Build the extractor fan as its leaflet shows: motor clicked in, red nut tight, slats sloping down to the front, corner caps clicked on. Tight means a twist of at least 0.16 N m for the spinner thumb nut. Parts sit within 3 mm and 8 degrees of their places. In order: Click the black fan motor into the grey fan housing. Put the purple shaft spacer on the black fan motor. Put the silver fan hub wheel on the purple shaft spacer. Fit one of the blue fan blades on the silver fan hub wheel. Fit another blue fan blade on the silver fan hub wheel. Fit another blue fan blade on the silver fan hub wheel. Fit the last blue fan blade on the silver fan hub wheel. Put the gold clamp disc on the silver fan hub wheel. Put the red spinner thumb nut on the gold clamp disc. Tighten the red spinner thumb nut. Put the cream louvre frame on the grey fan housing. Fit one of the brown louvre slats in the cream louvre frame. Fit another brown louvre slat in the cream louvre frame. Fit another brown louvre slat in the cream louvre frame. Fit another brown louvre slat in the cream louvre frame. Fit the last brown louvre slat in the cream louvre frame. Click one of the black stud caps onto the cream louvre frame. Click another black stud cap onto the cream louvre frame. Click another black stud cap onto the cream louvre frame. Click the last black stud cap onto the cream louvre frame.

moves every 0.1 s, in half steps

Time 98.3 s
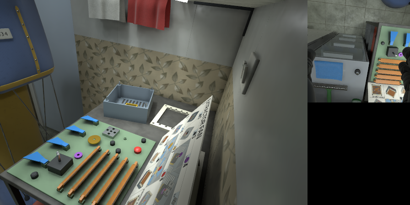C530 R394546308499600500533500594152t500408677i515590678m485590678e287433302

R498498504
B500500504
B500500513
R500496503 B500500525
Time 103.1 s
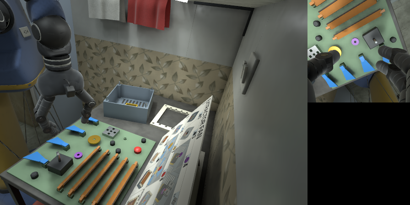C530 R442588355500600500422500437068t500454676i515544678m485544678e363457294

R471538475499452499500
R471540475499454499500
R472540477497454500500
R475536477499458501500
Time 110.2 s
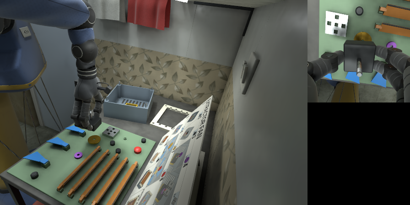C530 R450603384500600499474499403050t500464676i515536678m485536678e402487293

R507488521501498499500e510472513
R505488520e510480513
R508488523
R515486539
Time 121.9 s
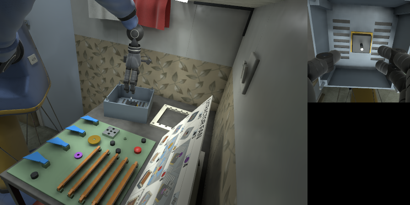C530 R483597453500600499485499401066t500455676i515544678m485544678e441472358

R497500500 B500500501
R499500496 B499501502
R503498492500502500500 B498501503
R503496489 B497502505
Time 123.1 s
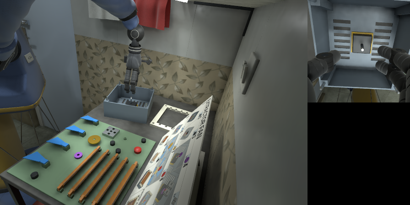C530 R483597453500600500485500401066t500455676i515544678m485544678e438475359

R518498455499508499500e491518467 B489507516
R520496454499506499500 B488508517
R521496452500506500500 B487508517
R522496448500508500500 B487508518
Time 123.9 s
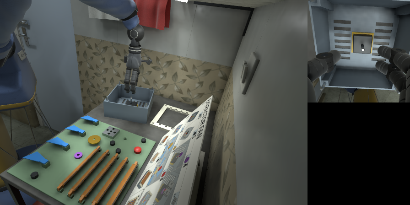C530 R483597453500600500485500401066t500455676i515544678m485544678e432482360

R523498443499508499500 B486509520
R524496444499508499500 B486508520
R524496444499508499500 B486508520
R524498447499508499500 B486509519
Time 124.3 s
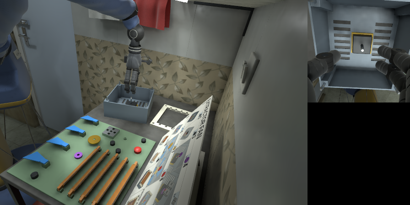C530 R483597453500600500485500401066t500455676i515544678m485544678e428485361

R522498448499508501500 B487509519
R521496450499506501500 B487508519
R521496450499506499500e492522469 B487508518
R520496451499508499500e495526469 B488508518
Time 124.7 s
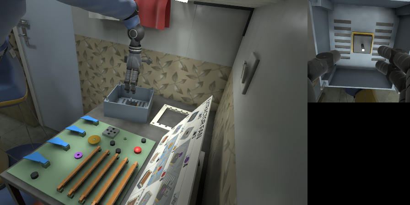C530 R483597453499600500485500401066t500455676i515544678m485544678e425489363

R520498454499508499500 B488507517
R518498458499506499500 B489507516
R515496461499506499500 B490507515
R515496464 B490506513
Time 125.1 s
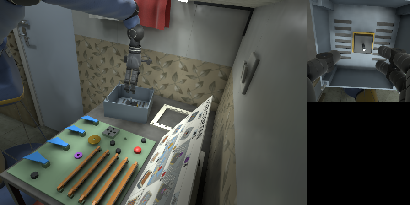C530 R483597454500600499485499401066t500455676i515544678m485544678e423493365

R515496466499504499500 B491505512
R512498469500506500500 B493505511
R511498473 B493504510
R508496479499502499500 B494503509
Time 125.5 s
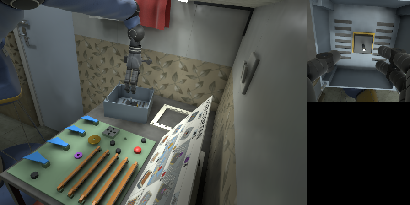C530 R483597454500600500486500401066t500455676i515544678m485544678e421495365

R505496482499504499500 B495503507
R505498485 B496503505
R503496489 B497502504
R500496494 B498501503
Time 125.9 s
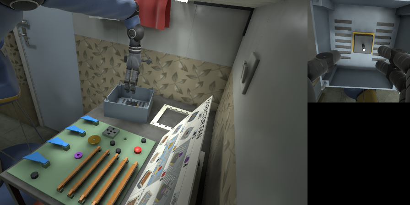C530 R483597454500600499486499401066t500455676i515544678m485544678e420495366

hold
hold
hold
Rt500498501i500502501m500502501
Rt500486504i500513503m500513503
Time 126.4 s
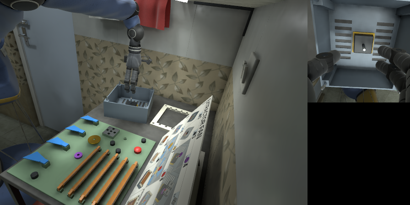C530 R483597454500600499486499401069t500454677i515545678m485545678e420495367

R497496500t500473504i500527503m500527503
Rt500461500i500540500m500540500
Rt500467497i500530498m500530498
Ri500521497m500521497
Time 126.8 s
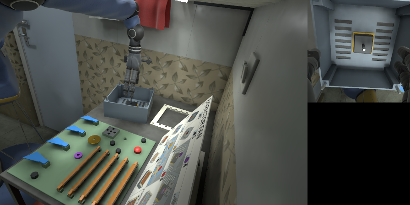C530 R483597454500600499486499401147t500414678i515583680m485583680e420495367

Rt500490498i500510498m500509498
Rt500496499
hold
Rt500508500i500491500m500492500
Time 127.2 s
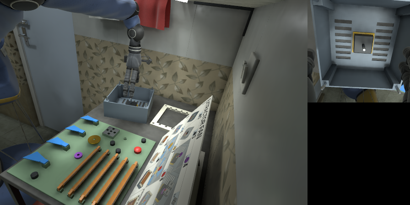C530 R483597454500600499486499401152t500408677i515591678m485590678e420495367

R496496498t500512500i500488500m500488500e499496501
R493498493500502500500e492488500
R489496486500504500500t500509499i500491499m500490499e487490493
R486496477500506500500t500507499i500490499m500490499e483492483
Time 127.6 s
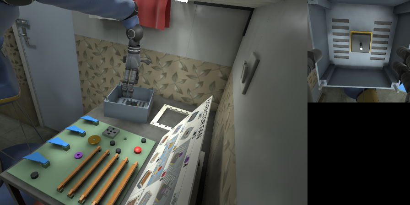C530 R482597452500600499484499401131t500422677i515576678m485575678e418493366

R482498467500506500500t500506499i500489499m500489499e476488478
R480498458500508500500t500506500i500489500m500488500e470484474
R477496456500510500500t500507500i500488500m500487500e467484474
R477496456500510500500t500508500i500487500m500487500e465482475
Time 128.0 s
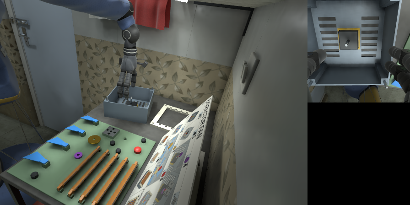C530 R478597442500600500477500403109t500430677i515562678m485560678e411489360

R477498456499510499500t500508500i500488500m500488500e464480476
R477498456499510499500t500508500i500488500m500488499e464476479
R476498454500508500500t500509500i500488496m500488494e461472482
R476498454500510500500t500509500i500488492m500488490e459470486
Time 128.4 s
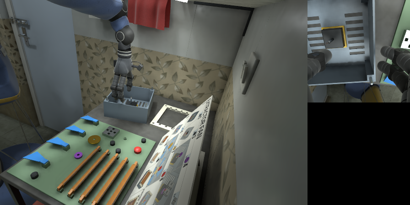C530 R473598432500600500470500405083t500440677i515546676m485545675e402483354

R476498454500510500500t500510500i500487486m500486484e459470489
R477498453500510500500t500510500i500488486m500488488e462478486
R477498453500510500500t500511495i500489490m500489492e468496475
R477498453500510500500t500512489i500491495m500498497e474510470
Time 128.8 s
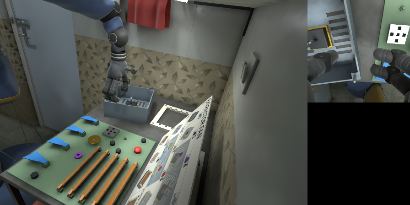C530 R469598422500600500463500407055t500453674i515531661m485530661e392478350

R478498454499510501500t500512484i500498498m500496499e475512468
R477498456499510501500t500512487i500497500
R477498456499510499500t500510492i500498500m500497500
R477498456499508499500t500508497
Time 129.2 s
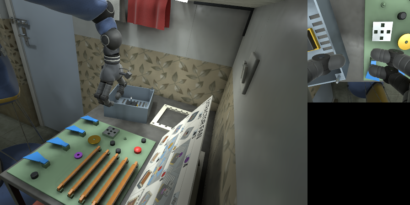C530 R464598411501600500456500410038t500468659i515528660m485528660e385480342

R476498454499508501500t500497504m500498500
R477500456499510501500t500501502i500494498m500493498
R477504456500510500500t500501499i500499500m500500501
R477508456500510500500t500510495i500497499m500498499
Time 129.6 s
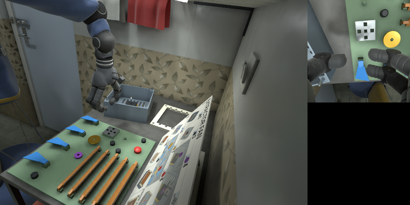C530 R460599401500600500449500414033t500469660i515524659m485524660e377481337

R478512457499510501500t500503498i500503501m500503501
R478516460499508501500
R478518460499508499500
R478518457499508499500t500499500
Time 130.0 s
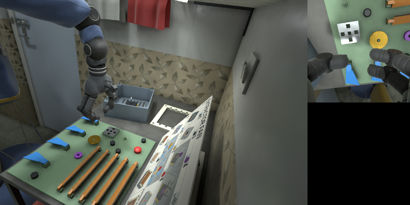C530 R456604392500600500444500417032t500472659i515527660m485526660e370482332

R478516457500510500500m500501500
R478518460500510500500
R478518460500508500500
R480518458500508500500
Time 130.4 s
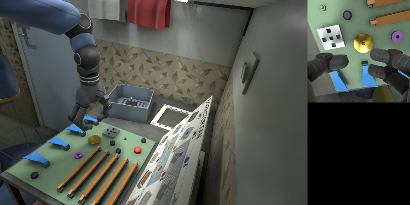C530 R452608382500600501438500421033t500472659i515527660m485527660e364483328

R480516458499510499500e479516481
R478516460499510499500e478524477
R478518460500508500500e479518481
R480518458499508501500e482510487
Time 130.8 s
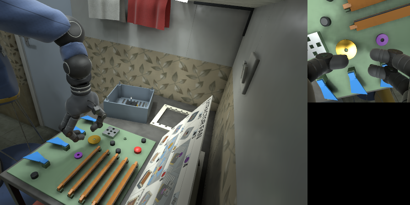C530 R447613373500600500433500426033t500472659i515527660m485527660e357486324

R480518461497508500500e483506491
R480518464499508499500
R481516466500508500500
R484514468500506500500
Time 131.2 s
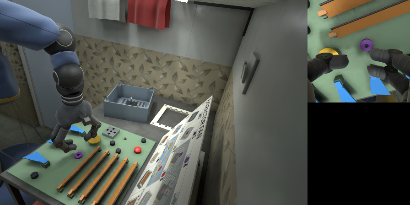C530 R444618364500600500428500430033t500472659i515527660m485527660e352486322

R488514473500506500500
R491510481
R492506488500502500500
R494502494499502499500
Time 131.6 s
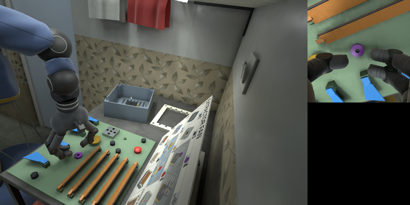C530 R442620360500600500426500432033t500472659i515527660m485527660e350487321

R497500497
R497498500
hold
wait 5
R501498501
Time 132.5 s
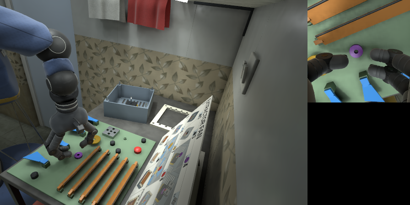C530 R442620360501600500426500432033t500472659i515527660m485527660e349487321

hold
hold
hold
R500502503
R503508503499500501500
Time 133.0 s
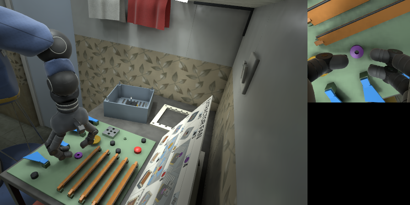C530 R442620360501600500426500432033t500472659i515527660m485527660e350487321

R506516503
R507522504
R504522502500500500500
R501518501
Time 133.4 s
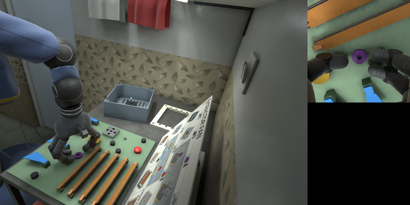C530 R444626360499600499426499432033t500472659i515527660m485527660e354489321

R500510503
R499504501
hold
hold
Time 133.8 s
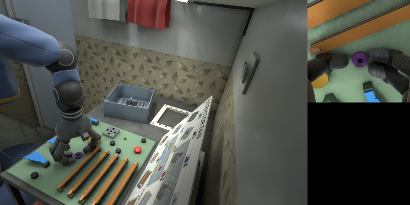C530 R444628361500600499426499432033t500472659i515527660m485527660e355490320

Rt500505500i500496500m500496500
R499498501i500495500m500495500
Rt500505500i500495500m500495500
Rt500503500i500495500m500495500
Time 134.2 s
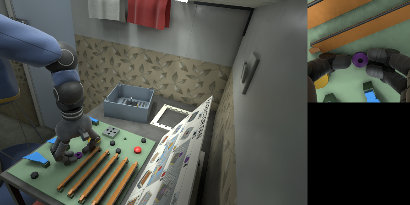C530 R444628361500600499426499432023t500477659i515522660m485522660e355490320

Rt500502500i500495500m500495500
Rt500502500i500495500m500495500
Rt500503500i500495500m500495500
Rt500504500i500495500m500495500
Rt500499500i500499500m500499500
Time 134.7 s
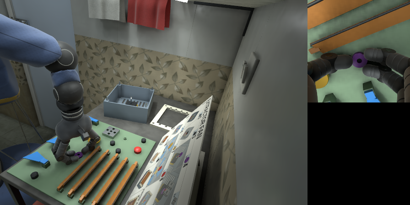C530 R444628361500600499426499432016t500479659i515517661m485517661e355490320

Rt500501499i500499499m500499499
Rt500502498i500498498m500498498
hold
Rt500504499i500497499m500497499
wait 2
R497496500
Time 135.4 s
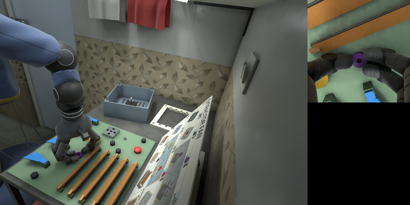C530 R444628361500600499426499432016t500479659i515517661m485517660e355490320

R497494500
R499488501
R500482506
R504474516
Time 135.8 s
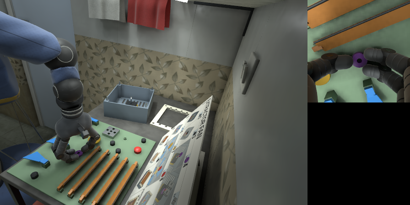C530 R444625361500600499426499432016t500479659i515517661m485517661e354489321

R511466529
R519462546
R525462561
R532466577e556516510
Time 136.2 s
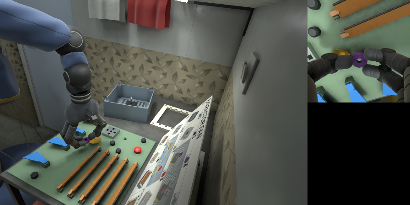C530 R449617372500600499426499432016t500479659i515517661m485517661e359488323

R535466586e563522511
R537468591501502501500
R537468591
R537466591
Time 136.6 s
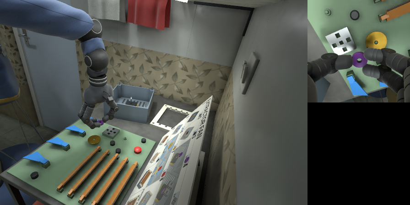C530 R458611392499600499426499433016t500479659i515517661m485517661e373492327

R537468589
R536470587
R533472584
R529478577500502500500e564520533
